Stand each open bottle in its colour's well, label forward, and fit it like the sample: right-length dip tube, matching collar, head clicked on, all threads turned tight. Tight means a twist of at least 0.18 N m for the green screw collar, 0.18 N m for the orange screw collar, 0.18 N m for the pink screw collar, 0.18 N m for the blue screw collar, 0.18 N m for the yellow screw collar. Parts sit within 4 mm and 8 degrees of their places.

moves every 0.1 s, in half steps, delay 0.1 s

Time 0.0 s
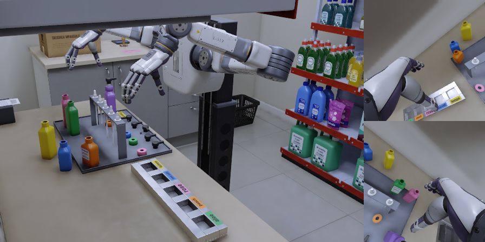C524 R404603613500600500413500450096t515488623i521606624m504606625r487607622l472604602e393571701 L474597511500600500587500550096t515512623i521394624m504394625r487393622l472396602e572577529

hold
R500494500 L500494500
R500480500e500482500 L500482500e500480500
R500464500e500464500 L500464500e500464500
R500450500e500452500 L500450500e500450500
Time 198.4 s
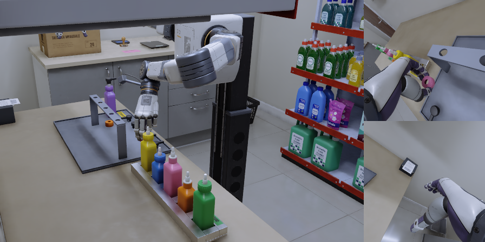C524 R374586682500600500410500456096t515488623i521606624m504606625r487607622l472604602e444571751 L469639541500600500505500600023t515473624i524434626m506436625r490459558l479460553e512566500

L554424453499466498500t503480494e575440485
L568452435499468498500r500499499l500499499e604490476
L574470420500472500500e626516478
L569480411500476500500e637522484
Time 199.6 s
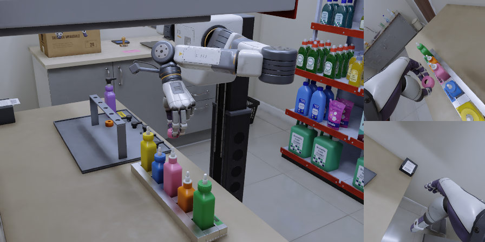C524 R374585682500600500410500456096t515488623i521606624m504606625r487607622l472604602e444571751 L497617489501600500460501591023t515473624i524434625m506437625r490457556l478459551e568571499

L497502436
L495504467
L498502489t502486496i499509498m501503499
hold
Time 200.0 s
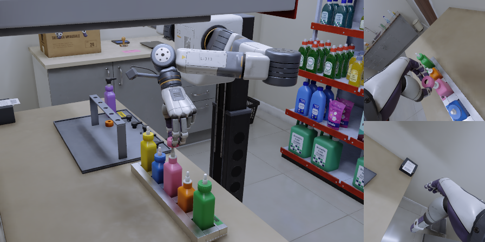C524 R374585682500600500410500456096t515488623i521606624m504606625r487607622l472604602e444571751 L497617478501600499459501591023t515473624i524434625m506437625r490457556l478459551e569572499

hold
Lt501487497m500505499
hold
L497502500
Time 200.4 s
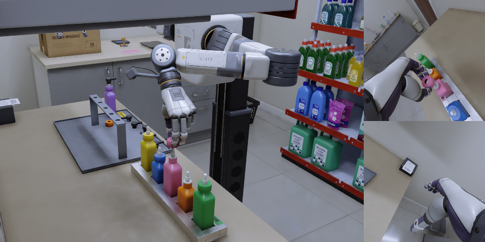C524 R374585682500600500410500456096t515488623i521606624m504606625r487607622l472604602e444571751 L497617478501600499459502591023t515473624i524434626m507436625r490457556l478459551e569572499

hold
hold
hold
L501514502503500500500
L503528503
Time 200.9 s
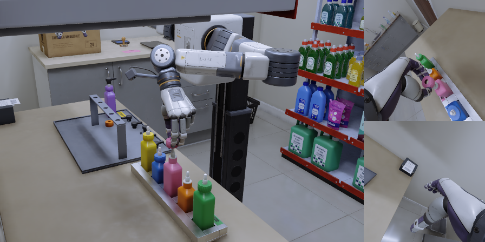C524 R374585682500600500410500456096t515488623i521606624m504606625r487607622l472604602e444571751 L496618478501600499459502591023t515473624i524434626m506436625r490457556l478459551e569572499

L504538502
L501538502
L500534500t503486496
L498530501
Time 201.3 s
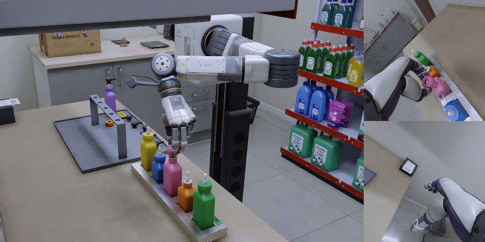C524 R374585682500600500410500456096t515488623i521606624m504606625r487607622l472604602e444571751 L497625478501600500459500591023t515473624i524434626m506436625r490457556l478459551e569573499

L500520500
hold
Lt501485496i498510497
Lt502483496i498511497m499506498
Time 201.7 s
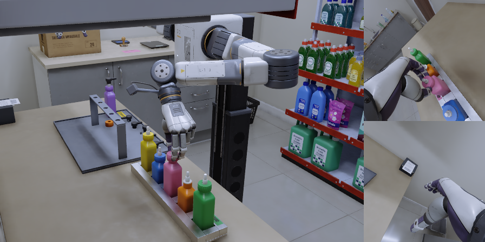C524 R374585682500600500410500456096t515488623i521606624m504606625r487607622l472604602e444571751 L497628478501600500459501591023t516473624i524434626m506436625r490457556l478459551e569573499

L500502500500506500500t502480494i498513496m499507497
L500502500500528500500
L500502500502556499500
L502502499502586499500
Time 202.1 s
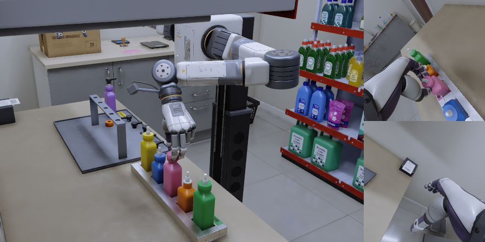C524 R374586682500600500410500456096t515488623i521606624m504606625r487607622l472604602e444571751 L496628478501600499471501596023t516473624i524434626m506437625r490457556l478459551e574575501

L500502497500604500500e596554552
L500504497500614500500
L497504500501614502500
L500504500501608502500e563506546
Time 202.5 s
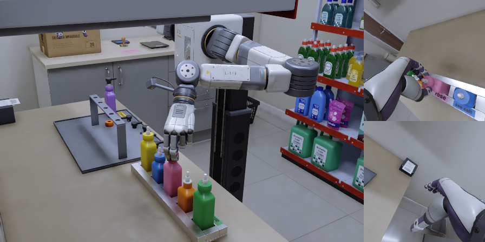C524 R374585682500600500410500456096t515488623i521606624m504606625r487607622l472604602e444571751 L496628478501600499541500591023t516473624i524434625m505437625r490457556l478459551e591584511

L499504498500598503500e541478528
L499504498498594501500
L499502498498590501500
L499504498501590502500
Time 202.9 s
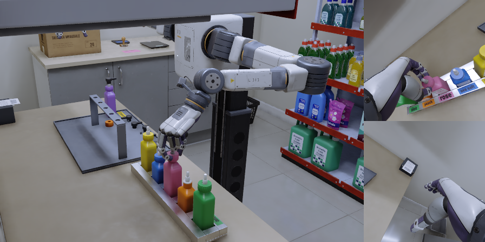C524 R374586682500600500410500456096t515488623i521606624m504606625r487607622l472604602e444571751 L496628478500600499590500544022t516473624i524434625m505437625r490457556l478459551e596581515

L499504498501594502500
L497504500500598500500
L497504500500604500500
L497504503502610499500t501480494m501505498
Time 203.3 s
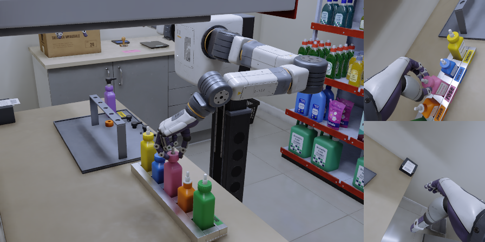C524 R374585682500600500410500456096t515488623i521606624m504606625r487607622l472604602e444571751 L496629478500600499596500471022t516473624i524434625m505437625r490457556l478459551e588579509

L497502503502616499500
L497502503500616500500
L498504501501616502500
L500502503502616499500e396472466
